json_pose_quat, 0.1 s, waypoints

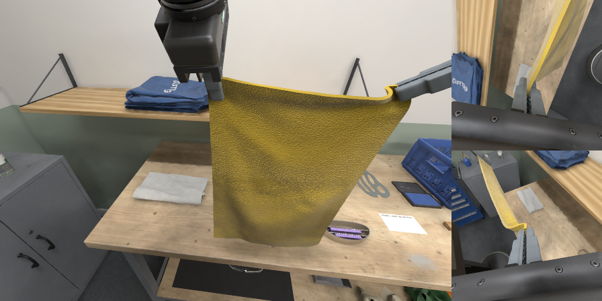R 422 -219 701, 34 71 -61, 93 -33 13, 3. L 425 50 692, 53 -7 -85, -85 0 -53, 3. Base. Head 6 34. Camera 139 8 776, 82 8 -57, 10 -100 0
{"right": {"position": [0.422, -0.219, 0.701], "rotation": [0.201, -0.717, -0.542, -0.390], "gripper": 0.003}, "left": {"position": [0.425, 0.050, 0.692], "rotation": [0.171, -0.672, 0.686, -0.218], "gripper": 0.003}, "base": [0.000, 0.000, 0.000], "head": [0.098, 0.602]}

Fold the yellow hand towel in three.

{"right": {"position": [0.421, -0.219, 0.671], "rotation": [0.201, -0.716, -0.543, -0.390], "gripper": 0.001}, "left": {"position": [0.424, 0.050, 0.663], "gripper": 0.000}, "base": [-0.001, 0.000, -0.001], "head": [0.095, 0.601]}
